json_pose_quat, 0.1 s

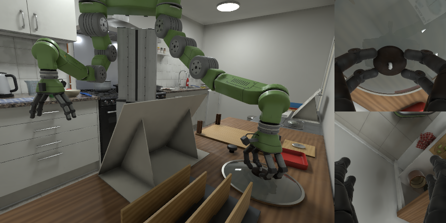R 384 -251 1002, 0 0 -100, 0 100 0, 126, tips 18 -74 147, 18 74 147, -18 74 147, -18 -74 147. L 532 542 877, 0 1 -100, -98 -22 0, 38, tips 18 27 130, 18 -27 131, -18 -27 131, -18 26 131. Base. Camera 1047 226 1192, -97 -1 -22, -2 100 4
{"right": {"position": [0.384, -0.251, 1.002], "rotation": [0.001, 0.000, -1.000, 0.000], "gripper": 0.126, "thumb": [0.018, -0.074, 0.147], "index": [0.018, 0.074, 0.147], "middle": [-0.018, 0.074, 0.147], "ring": [-0.018, -0.074, 0.147]}, "left": {"position": [0.532, 0.542, 0.877], "rotation": [0.002, -0.780, 0.625, 0.002], "gripper": 0.038, "thumb": [0.018, 0.027, 0.130], "index": [0.018, -0.027, 0.131], "middle": [-0.018, -0.027, 0.131], "ring": [-0.018, 0.026, 0.131]}, "base": [0.000, 0.000, 0.000]}

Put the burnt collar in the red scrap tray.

{"right": {"rotation": [0.000, 0.000, -1.000, -0.001]}, "left": {"position": [0.532, 0.543, 0.880], "gripper": 0.023, "thumb": [0.018, 0.013, 0.124], "index": [0.018, -0.005, 0.120], "middle": [-0.018, -0.005, 0.120], "ring": [-0.018, 0.005, 0.120]}}
